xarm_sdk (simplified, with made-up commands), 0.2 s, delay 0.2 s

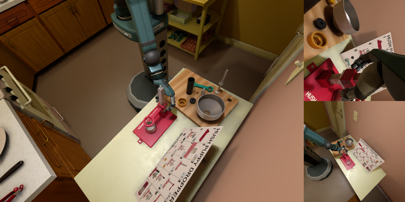R 284 571 130, 44 9 -90, -17 99 2, 59, tips 15 9 124, 23 83 126, 7 83 125. Base. Camera 518 873 788, -26 -46 -85, -76 64 -11
arm.set_servo_cartesian([283.8, 571.3, 130.4, 179.0, 26.4, -170.9])
arm.set_gripper_position(519)
arm.move_thumb(14.8, 9.3, 124.3)
arm.move_index(23.3, 83.2, 125.6)
arm.move_middle(6.8, 82.7, 125.1)
base.move(0.0, 0.0, 0.0)

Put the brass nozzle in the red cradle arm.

arm.set_servo_cartesian([276.9, 569.5, 144.2, 179.0, 26.3, -170.4])
arm.set_gripper_position(599)
arm.move_thumb(14.8, 4.8, 124.3)
arm.move_index(23.8, 88.7, 125.7)
arm.move_middle(6.1, 88.6, 125.0)
base.move(-0.1, 0.0, 0.0)
